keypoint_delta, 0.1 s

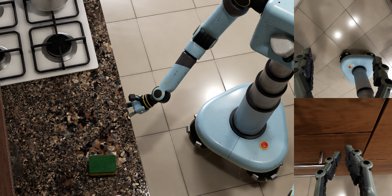R -6 2022 936, -82 53 -21, -25 1 97, 9. L 570 1703 405, 0 100 0, -86 0 51, 104. Camera 2103, 6 89 45, 100 -6 0

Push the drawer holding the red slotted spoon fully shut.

R541485510509499462489499540 L500500500501499500501499500
